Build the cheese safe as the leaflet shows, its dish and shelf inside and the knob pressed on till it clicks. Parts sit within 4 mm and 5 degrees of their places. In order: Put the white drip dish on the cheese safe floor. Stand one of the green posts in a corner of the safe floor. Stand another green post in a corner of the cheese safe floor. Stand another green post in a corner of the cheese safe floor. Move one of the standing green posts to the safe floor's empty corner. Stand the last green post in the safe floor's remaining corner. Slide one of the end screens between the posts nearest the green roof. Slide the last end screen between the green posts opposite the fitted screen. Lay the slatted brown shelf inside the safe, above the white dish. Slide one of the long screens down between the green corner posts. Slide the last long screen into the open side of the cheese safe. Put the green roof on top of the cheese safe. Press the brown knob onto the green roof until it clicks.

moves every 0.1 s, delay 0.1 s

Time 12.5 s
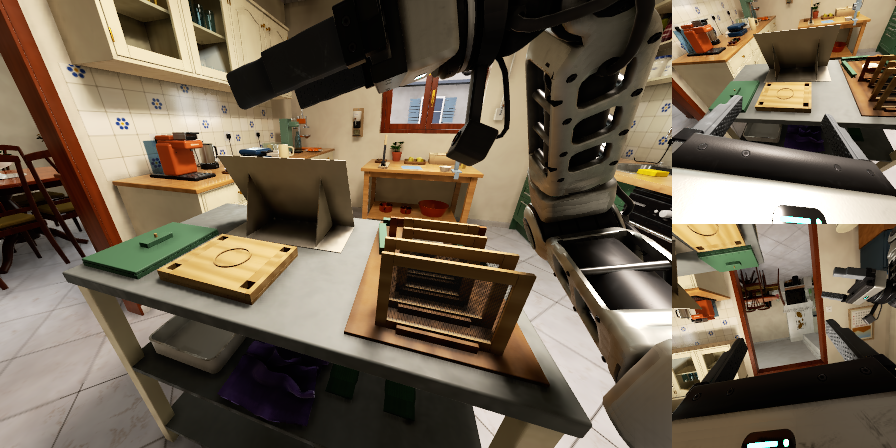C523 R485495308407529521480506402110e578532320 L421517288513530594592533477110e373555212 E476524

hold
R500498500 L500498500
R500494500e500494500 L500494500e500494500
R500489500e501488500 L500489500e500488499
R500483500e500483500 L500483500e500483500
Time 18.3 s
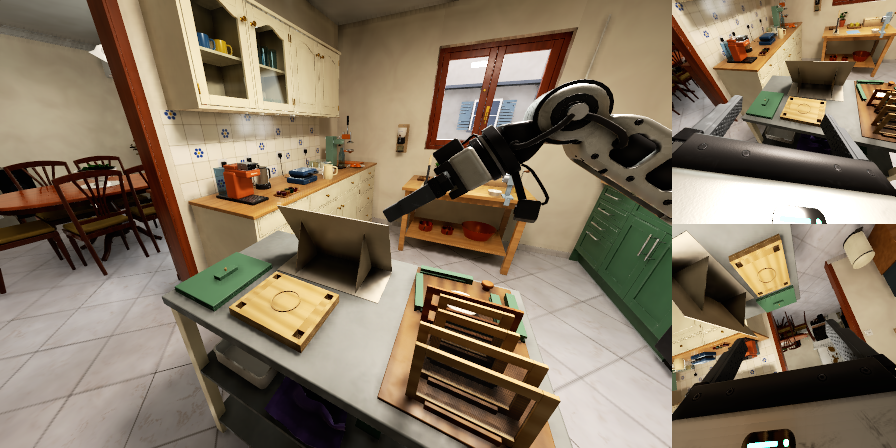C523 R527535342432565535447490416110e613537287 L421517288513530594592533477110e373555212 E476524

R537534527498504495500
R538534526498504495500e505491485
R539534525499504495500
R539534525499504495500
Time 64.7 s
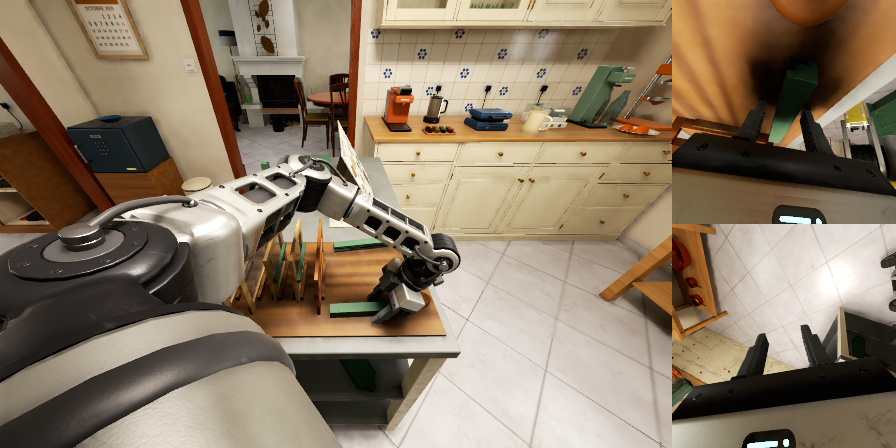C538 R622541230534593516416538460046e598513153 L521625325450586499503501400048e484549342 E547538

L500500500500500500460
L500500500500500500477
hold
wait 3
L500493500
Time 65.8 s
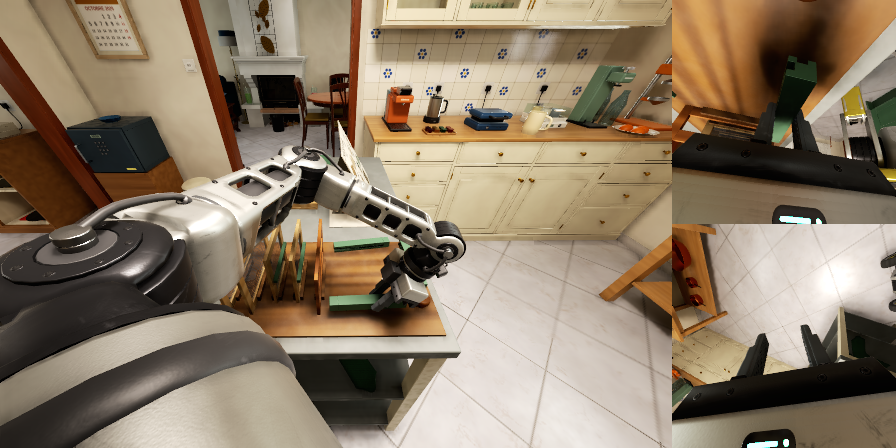C538 R622541230534593516416538460046e598513153 L521615326450587499503501400023e483545343 E547538

L496449513504495496500e482465507
L494451519505492494500e476464505
L491454524506490493500e471470503
L488458531507487491500
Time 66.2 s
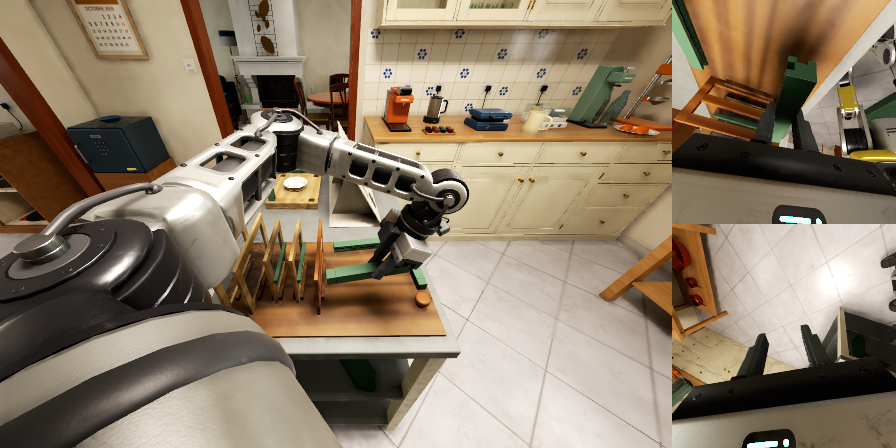C538 R622541230534593516416538460046e598513153 L519596331456590500512506401023e474532346 E547538

L486463536509486490500
L484469541509484490500
L483474544509484490500
L481479546510483489500
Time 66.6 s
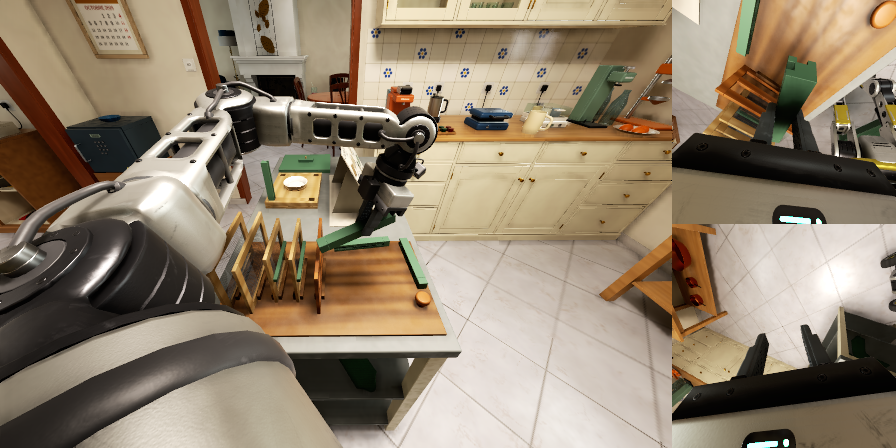C538 R622540230534593516416538460046e598513153 L513578349472596504537514408023e458524346 E547538

L479484548512482488500
L476489549513482488500
L475493550514482487500
L474496550515482486500
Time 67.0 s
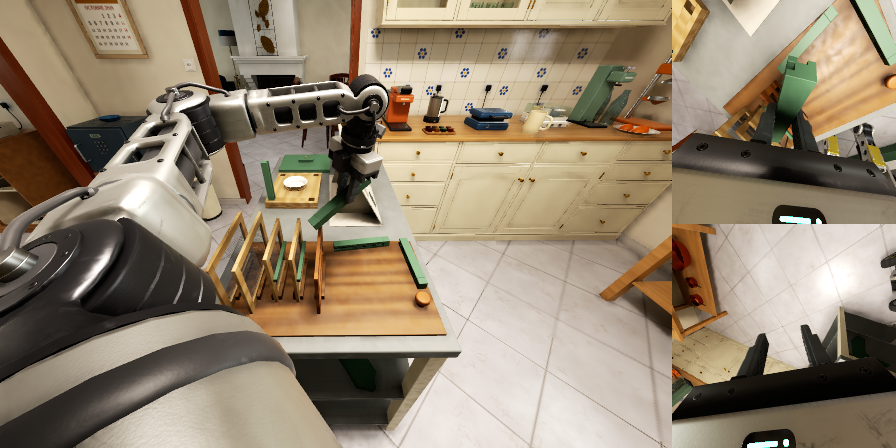C538 R622540230534593516416538460046e598513153 L503571370487598515563520425023e443524344 E547538

L473497550516482486500
L473498550517483486500
L474498551517484485500
L476497552516484485500
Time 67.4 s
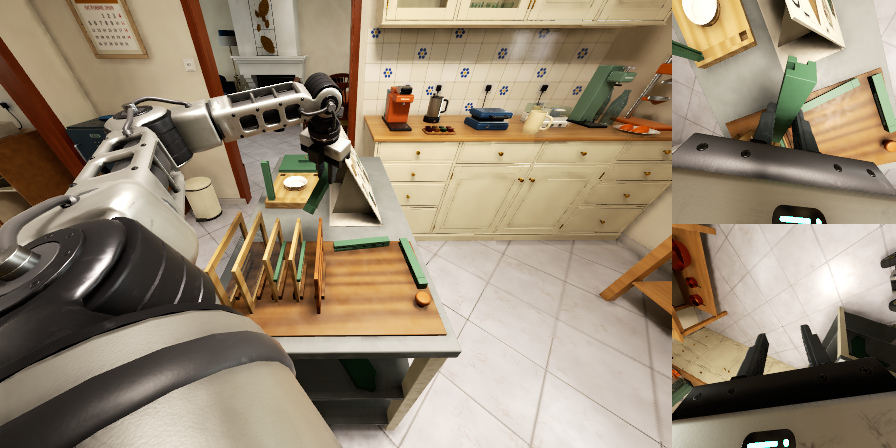C538 R622540230534593516416538460046e598513153 L492570392502593536584518449023e429529339 E547538

L478495553516484485500
L480494554516485486500e494500496
L481494554515486487500
L483496554513487487500
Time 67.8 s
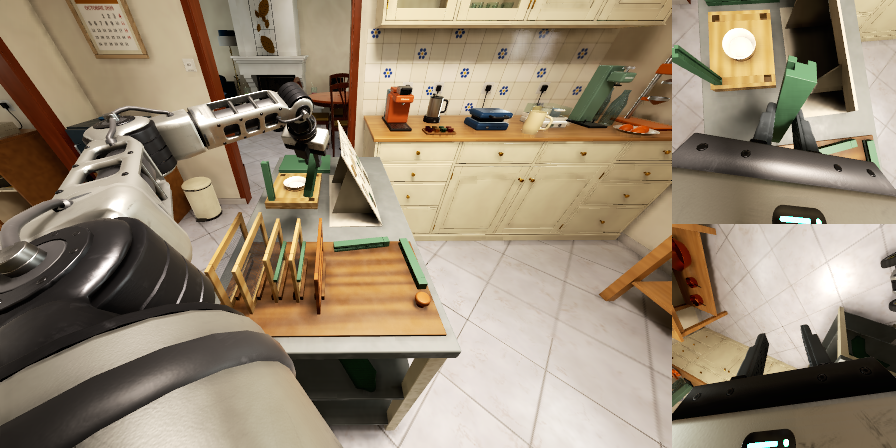C538 R622541230534593516416538460046e598514153 L483569415510581558596507473023e423532336 E547538

L484501554512488488500
L485509552511489489500
L486519548510490490500
L489531540508491492500
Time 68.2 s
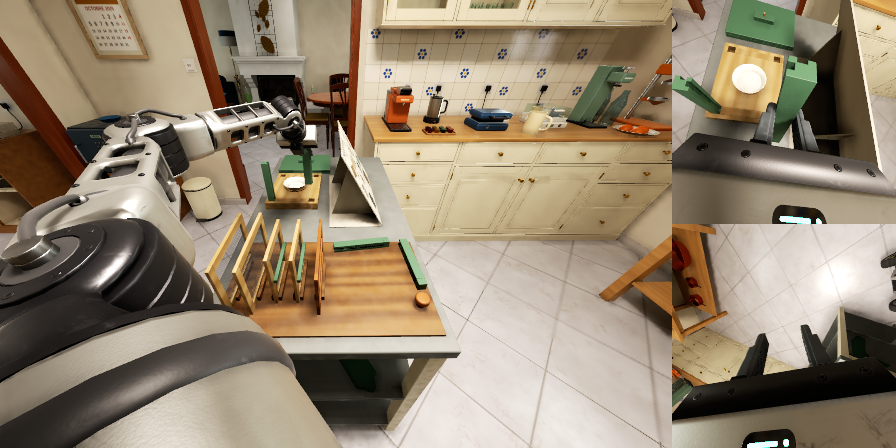C538 R622541230534593516416538460046e598513153 L475571438512568572599493491023e427532338 E547538

L493540530506494494500
L497542517503497497500
L499539507501498499500
L501529502
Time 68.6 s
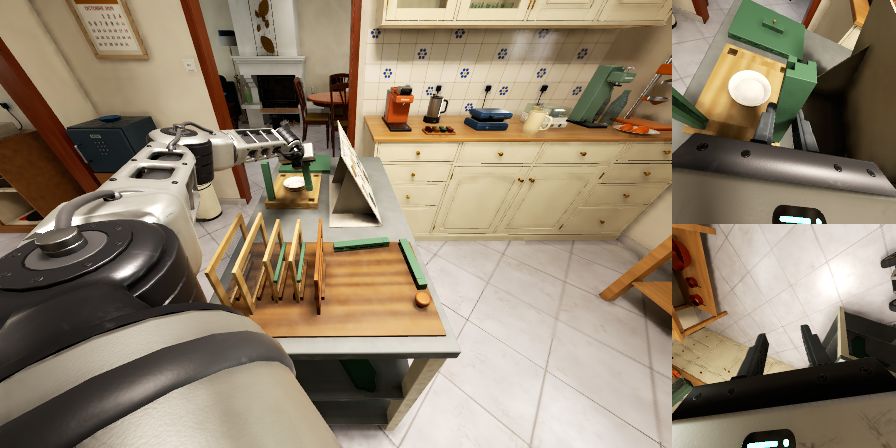C538 R622541230534593516416538460046e598513153 L472587449510562578599486498023e436537342 E547538

L501518500
L501508500
L501503500
hold
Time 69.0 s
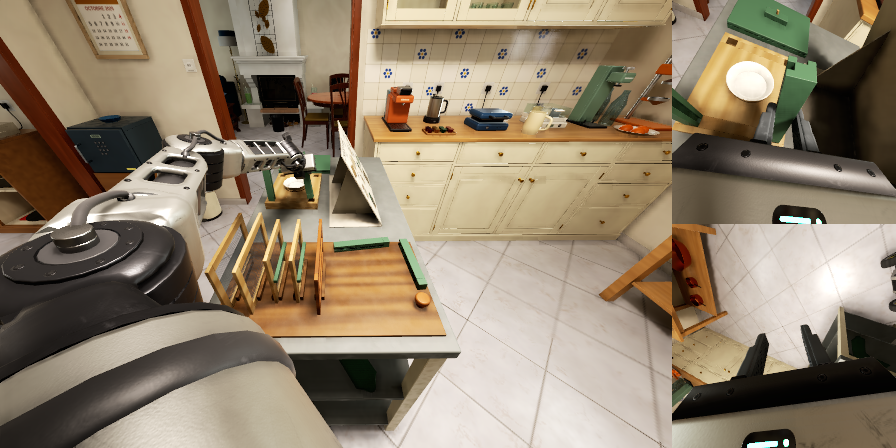C538 R622541230534593516416538460046e598513153 L472594450510562578599486499023e439540343 E547538

hold
L501501499
L502503500500500499500
L501504500
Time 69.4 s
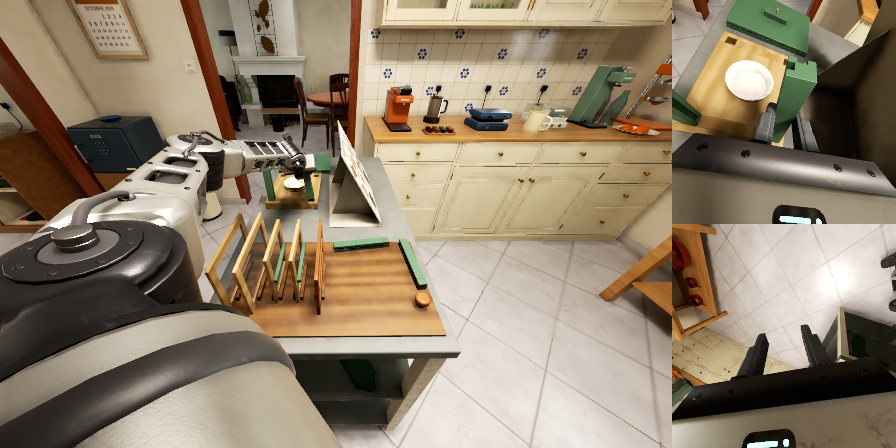C538 R622541230534593516416538460046e598513153 L472594449510562578599486499023e439540343 E547538

L501504500
L501504500
L500504500
L500502500501501501500
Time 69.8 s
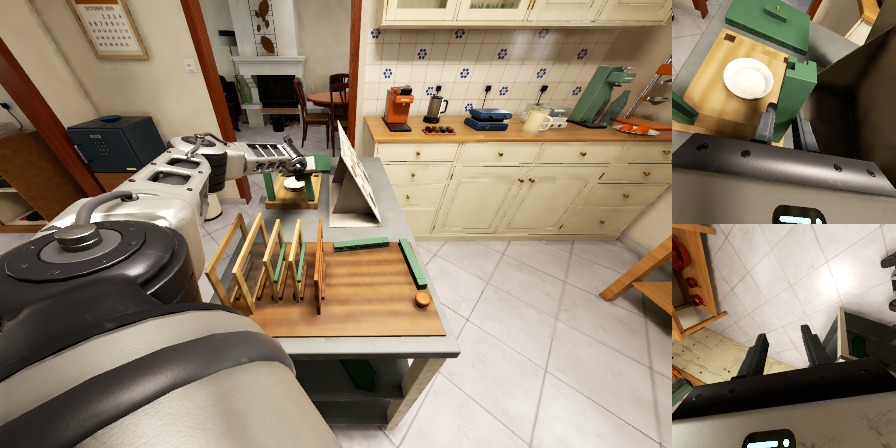C538 R622541230534593516416538460046e598513153 L473596450510562578599485499023e440541343 E547538

L499501501e502498502
L500501500502500502500
L502500498503500503500
L504501495506500506500
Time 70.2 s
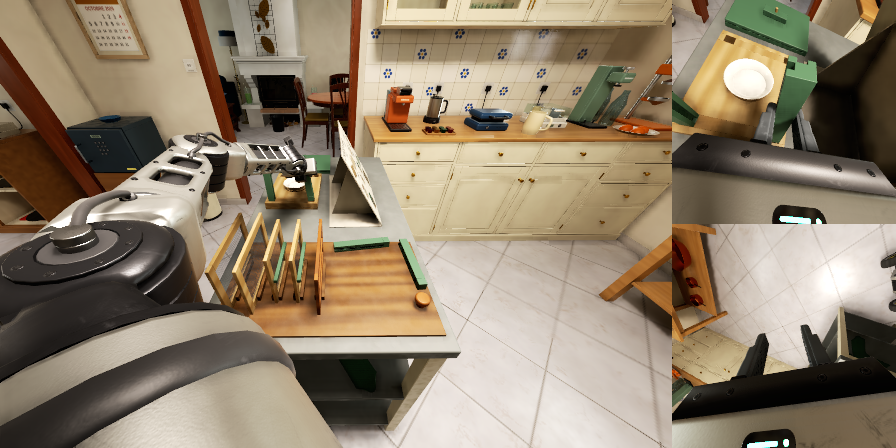C538 R622541230534593516416538460046e598513153 L473597450510560579599487498023e440540344 E547538

L506503493507500507500
L506504493507500507500
L505504494506500506500
L504503496504500504500
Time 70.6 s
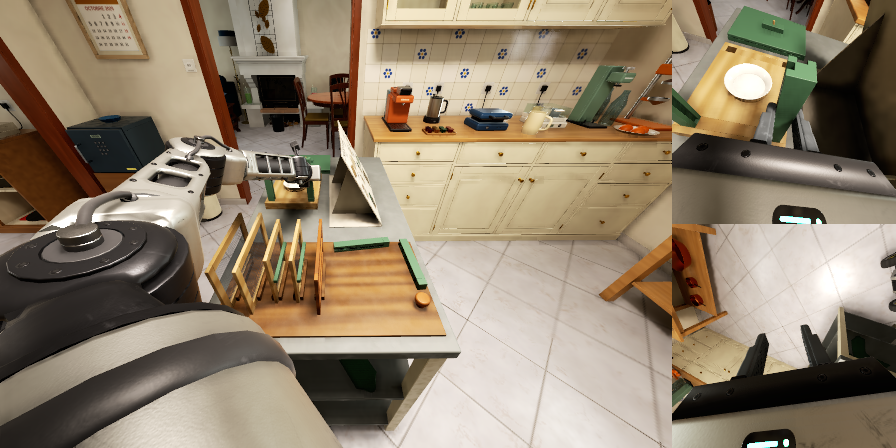C538 R622541230534593516416538460046e598513153 L475598447504552585600497497023e439541343 E547538

L502504498
L501506500
L500508500
L500506500
